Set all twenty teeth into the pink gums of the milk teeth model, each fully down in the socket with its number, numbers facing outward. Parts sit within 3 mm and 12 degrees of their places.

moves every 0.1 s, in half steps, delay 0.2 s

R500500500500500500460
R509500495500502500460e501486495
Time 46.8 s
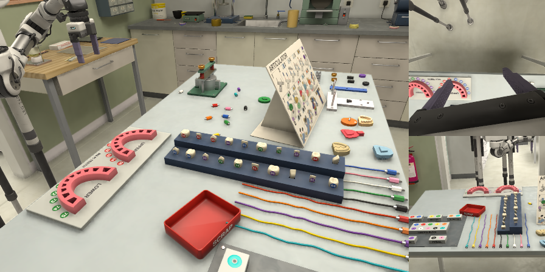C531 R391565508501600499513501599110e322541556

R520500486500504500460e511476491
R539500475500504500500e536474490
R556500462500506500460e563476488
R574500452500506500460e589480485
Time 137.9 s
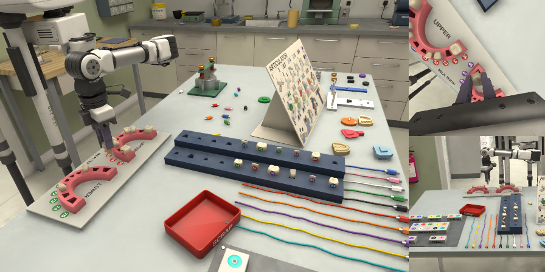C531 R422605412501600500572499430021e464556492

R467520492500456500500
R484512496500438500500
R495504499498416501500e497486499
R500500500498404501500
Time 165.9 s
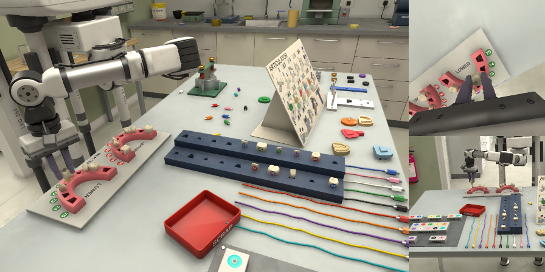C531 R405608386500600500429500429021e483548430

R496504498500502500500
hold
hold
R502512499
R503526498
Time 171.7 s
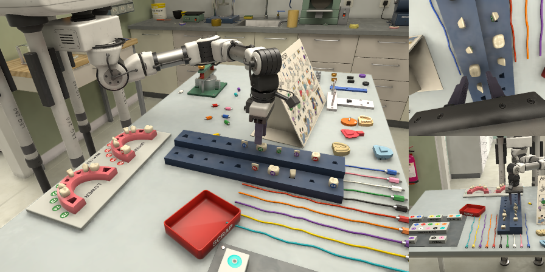C531 R540611423500600500461500408040e505562506

hold
hold
hold
R502508499500508500500
R503518498500514500500
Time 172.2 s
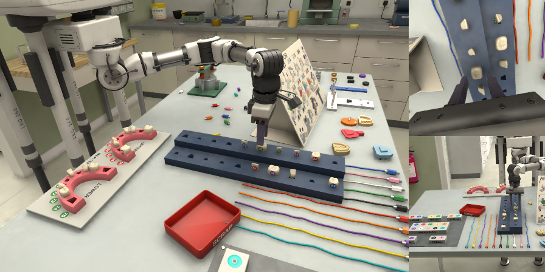C531 R540611423500600500461500408040e505562506

R502528499500512500500
R500532500
R501528502
R500518500
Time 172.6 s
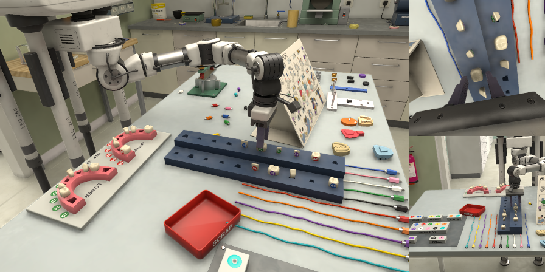C531 R540615423500600500455500411040e505565506

R500508500
hold
hold
R500500500500500500460
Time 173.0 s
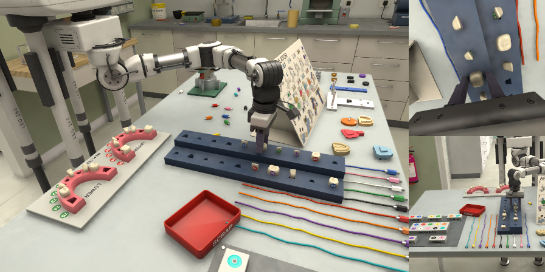C531 R540618423500600500455500411040e505566506

hold
hold
hold
hold
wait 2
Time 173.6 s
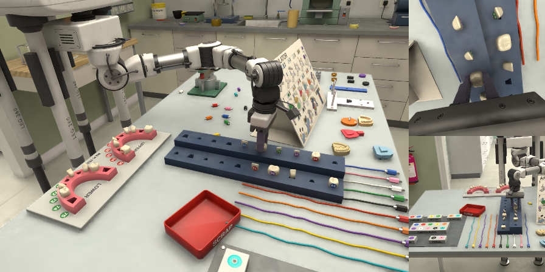C531 R540618423500600500455500411026e505566506

hold
R500486500
R500468500e500478496
R492446498e498468497
R479434492e496464498
R449440481e496470498
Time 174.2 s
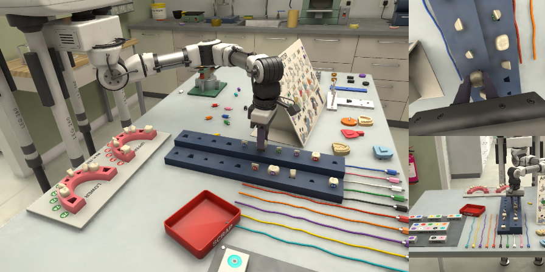C531 R540612423500600500455500411026e505563506

R421456472500502500500e496474498
R402476468e499484494
R396490466e500488488
R395498464501502502500e502494485
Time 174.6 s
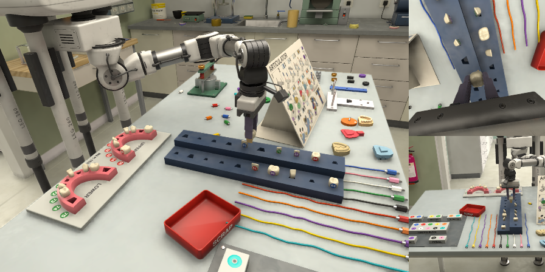C531 R525603418501600500454500411026e504557505

R395500464e504496479
R394500463500502500500e504492472
R394502463e504490467
R397500463498502501500e503488459
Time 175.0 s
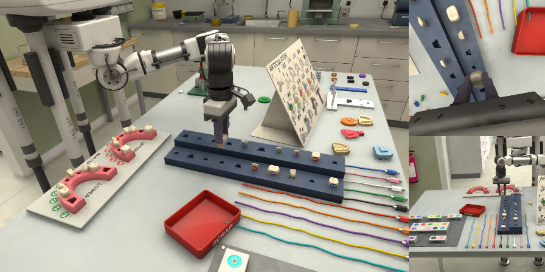C531 R503602411500600500453501412026e505556500

R397500463e502486452
R395500464500502500500
R395500464500502500500
R395498464
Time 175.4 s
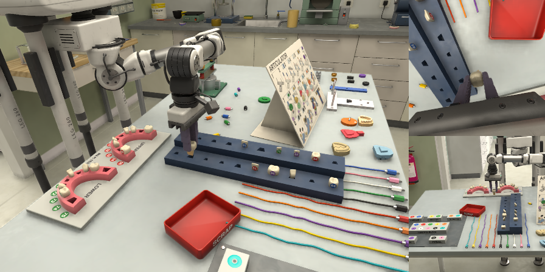C531 R482603404500600500452500412026e505553490

R395500464e493484425
R394500463500502500500e488478421
R394500463e483480417
R395500464498502501500e478482416
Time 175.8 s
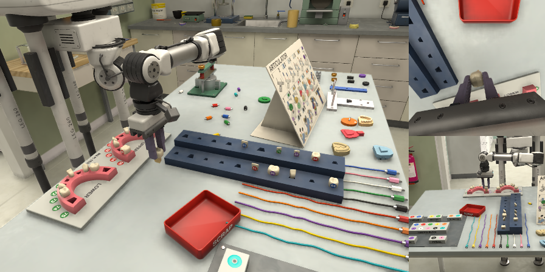C531 R460603396500600500451501413026e504549475

R395500464498502501500
R395500464
R395500464500502500500e461486407
R395506464e455488408
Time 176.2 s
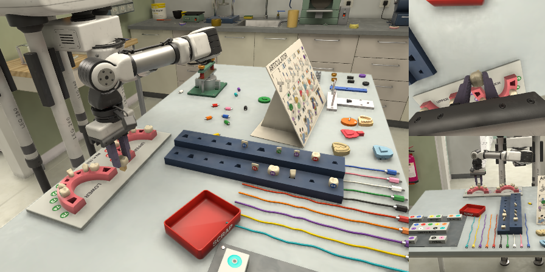C531 R438603389500600500450500413026e498546456

R398512465e451490413
R410522470498502501500e455502424
R427526476e462506439
R450526483
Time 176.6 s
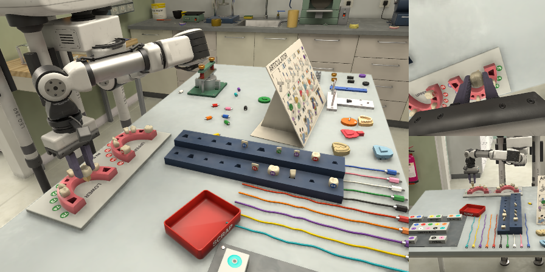C531 R417605382501600500449500414026e488544438

R468520489500502500500
R483512494
hold
hold
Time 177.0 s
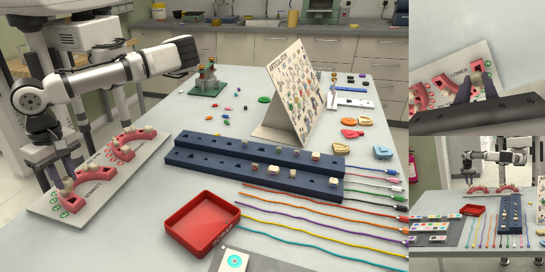C531 R410609380500600500448500415026e484546431

hold
hold
R502512499
R503524498
R502532499
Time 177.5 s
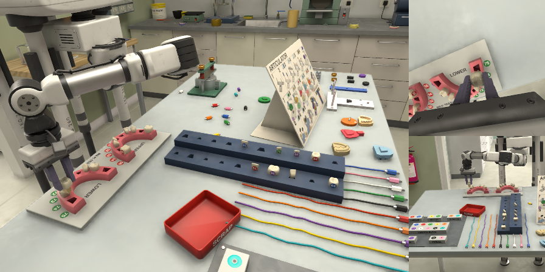C531 R410610380500600500448500415026e484547431

R501530502
R501526502e502508499
R500524500e502504499
R500524500
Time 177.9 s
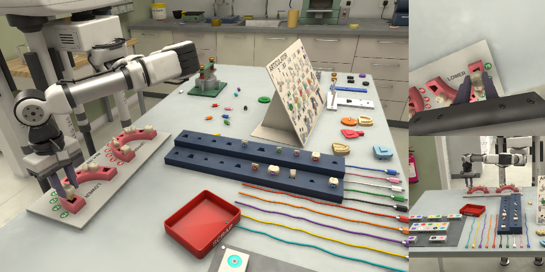C531 R410616380500600500448500415026e484550430

R500524500
R502524499
R502524499
R500516500
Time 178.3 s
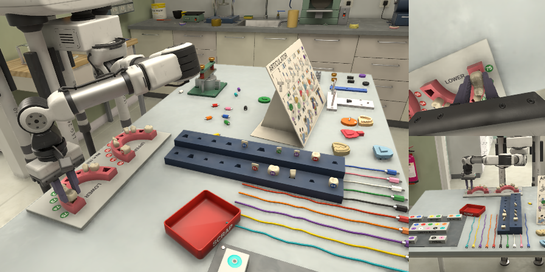C531 R410620380500600500448500415026e484551429

hold
hold
R500506500
R500502500500500500510
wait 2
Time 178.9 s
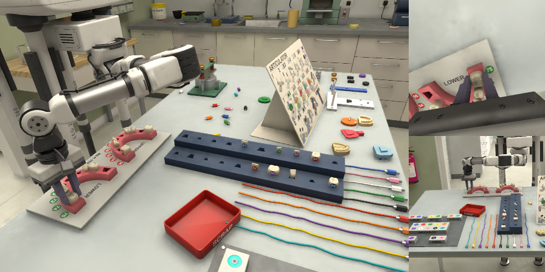C531 R410621380500600500448500415026e485552429

hold
hold
R500498500
hold
hold
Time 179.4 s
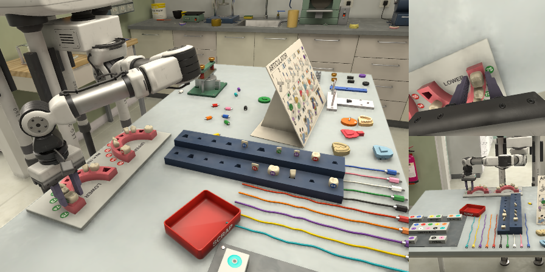C531 R410622380500600500448500415036e485552429

hold
R500484500
R503466501500498500491e500482507
R514444504e504470519
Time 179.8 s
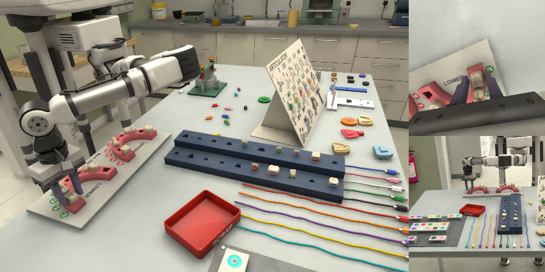C531 R410620380500600500448500415036e485552429

R531436509500496500500e516468535
R564446518501494502500e536478560
R594468526501492502500e551492582
R611486530500492500500e554504591
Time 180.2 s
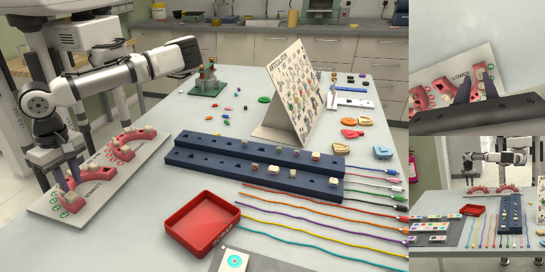C531 R416609382500600500450500413027e488546437

R612496531502492499500e547504591
R612500531502492499500e541506592
R612502531502492499500
R612500531500492500500
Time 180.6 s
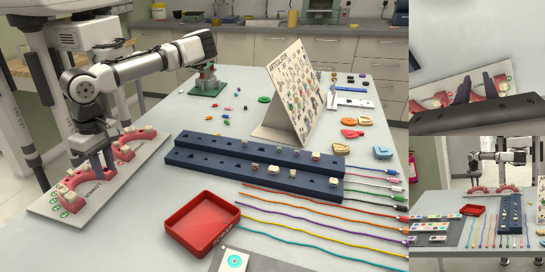C531 R439607388500600500456500410027e498547456

R612500531500492500500e523512586
R612500531500492500500e517508583
R612500531502490499500e513510576
R612500531502490499500e509512569
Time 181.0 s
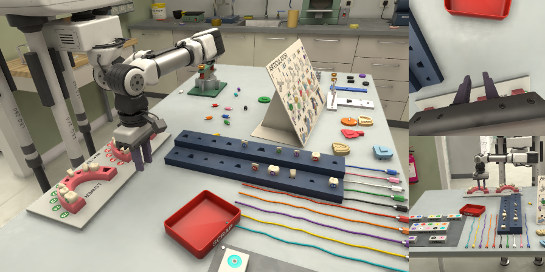C531 R463607394500600500461500408027e504550475

R611500530500492500500e505512564
R611500530500492500500e502510559
R612502531500492500500e500508551
R612502531502492499500
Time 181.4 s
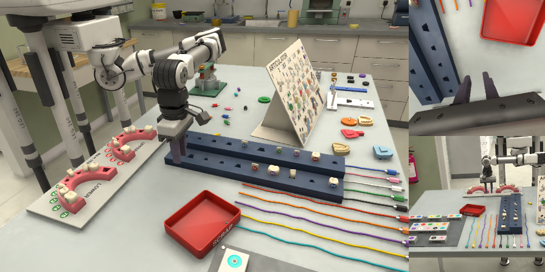C531 R486607400499600500467500406027e505552488

R612500531502492499500
R611500530499492498500
R612500531499492498500e498506524
R611500530500492500500e499504517
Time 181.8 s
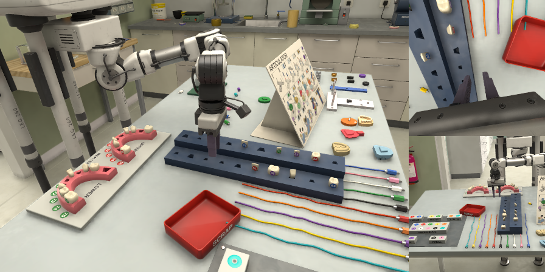C531 R509607406500600500472500404027e505555496

R611500530500492500500e500502507
R611502530500492500500e501506502
R609502531501490497500e503510493
R598506528501490497500e503508489
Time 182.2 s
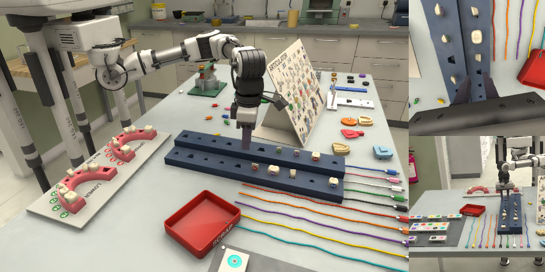C531 R532607413499600500478500402027e505556498

R583512523500492500500e502506487
R560514515500492500500e504508484
R538512510499492498500
R518508503
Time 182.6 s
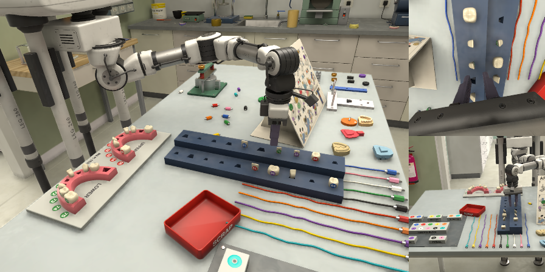C531 R550609418499600500484500401027e506558496

hold
hold
hold
hold
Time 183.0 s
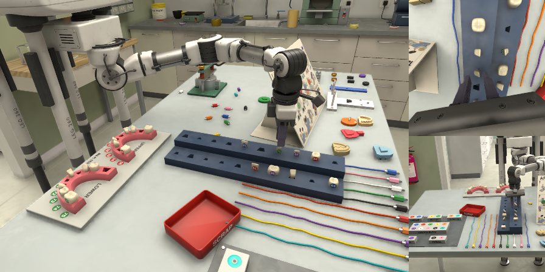C531 R552610418500600500486500401027e506559495

hold
R500512500500506500500
R501524502500512500500
R501532502
R500532500
R500526500
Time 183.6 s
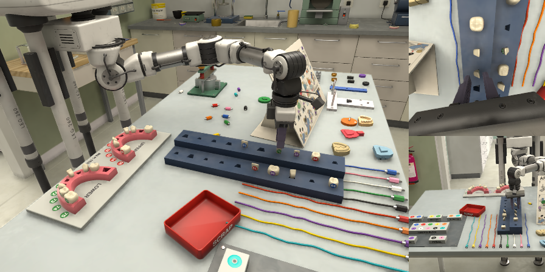C531 R552613418500600500481500402027e506561496

R500518500
R501508502
hold
R500500500
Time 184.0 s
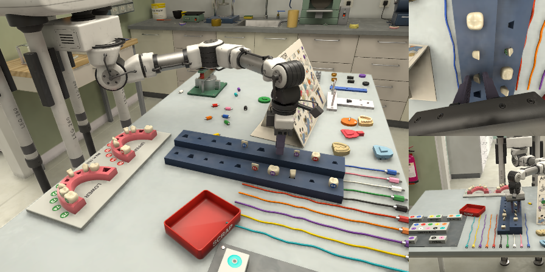C531 R552618418500600500481500402027e506563496

R500500500500500500473
hold
R500500500
hold
hold
